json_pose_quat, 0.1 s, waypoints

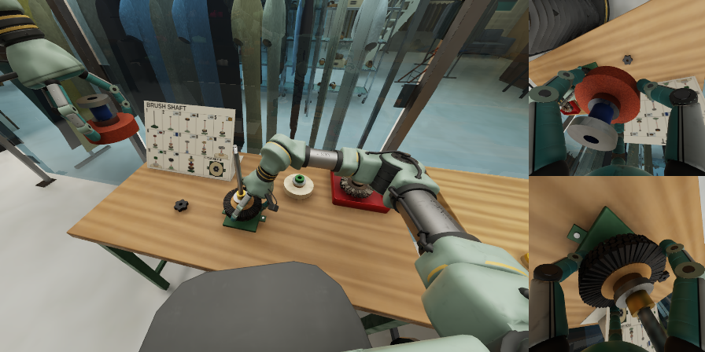R 486 6 73, 7 41 -91, 15 90 41, 119, tips 0 -52 149, 67 33 148, -68 34 147. L 516 309 369, -4 -24 -97, 16 96 -24, 91, tips 0 40 146, 54 -26 147, -53 -26 147. Base. Head -7 43. Camera 109 -8 554, 72 -9 -69, -12 -99 0
{"right": {"position": [0.486, 0.006, 0.073], "rotation": [0.019, 0.081, 0.974, 0.209], "gripper": 0.119, "thumb": [0.000, -0.052, 0.149], "index": [0.067, 0.033, 0.148], "middle": [-0.068, 0.034, 0.147]}, "left": {"position": [0.516, 0.309, 0.369], "rotation": [0.012, -0.083, -0.989, 0.122], "gripper": 0.091, "thumb": [0.000, 0.040, 0.146], "index": [0.054, -0.026, 0.147], "middle": [-0.053, -0.026, 0.147]}, "base": [0.000, 0.000, 0.000], "head": [-0.120, 0.751]}

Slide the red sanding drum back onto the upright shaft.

{"right": {"position": [0.485, 0.004, 0.073], "rotation": [0.019, 0.080, 0.974, 0.209], "gripper": 0.124, "thumb": [0.000, -0.056, 0.150], "index": [0.070, 0.034, 0.149], "middle": [-0.070, 0.035, 0.148]}, "left": {"rotation": [0.012, -0.082, -0.989, 0.126], "gripper": 0.075, "thumb": [0.000, 0.039, 0.146], "index": [0.017, -0.022, 0.143], "middle": [-0.017, -0.021, 0.143]}}
